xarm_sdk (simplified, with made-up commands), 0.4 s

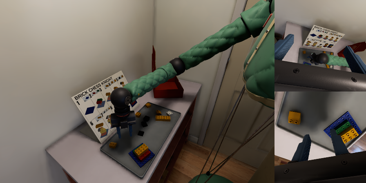R 579 302 928, -3 4 -100, -74 -67 0, 43. L 608 542 1471, 65 -41 -64, -15 -89 42, 110. Camera 264 651 1437, 48 -72 -50, -85 -53 -4
right.set_servo_cartesian([578.7, 302.4, 928.1, -179.8, 3.1, -47.6])
right.set_gripper_position(335)
left.set_servo_cartesian([608.2, 541.8, 1471.4, 146.5, -40.1, 13.3])
left.set_gripper_position(850)

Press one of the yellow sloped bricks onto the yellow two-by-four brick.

right.set_servo_cartesian([645.9, 313.8, 908.3, -180.1, 18.6, -68.8])
left.set_servo_cartesian([607.3, 541.5, 1471.5, 146.5, -40.2, 13.2])
